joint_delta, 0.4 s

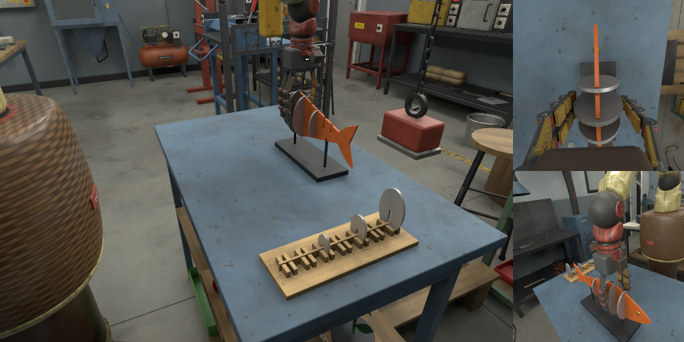R joints -18 53 17 59 0 51 -78, 751 237 135, -1 -1 -100, 99 12 -1, 80. Torso joints 386. Base. Camera 375 -613 459, 23 84 -50, 96 -29 -3

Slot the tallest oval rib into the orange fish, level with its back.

R499503500498501498500487 B500500500
